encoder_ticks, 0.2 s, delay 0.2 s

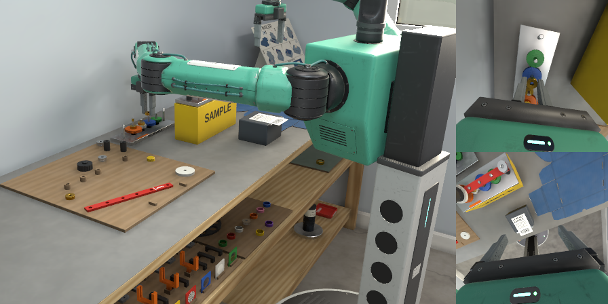R joints 121 34 -91 106 -61 98 -106, 488 -112 1184, 0 0 -100, 0 -100 0, 110. L joints 91 25 -93 61 92 -87 -40, 759 202 935, 0 0 -100, -97 -25 0, 23. Torso joints 597. Base. Camera -630 1278 1496, 63 -68 -38, -72 -69 3
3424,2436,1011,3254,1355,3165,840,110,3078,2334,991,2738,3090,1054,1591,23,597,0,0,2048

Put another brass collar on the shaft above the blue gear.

3424,2435,1011,3254,1355,3165,840,110,3077,2337,992,2741,3089,1054,1591,0,597,0,0,2048
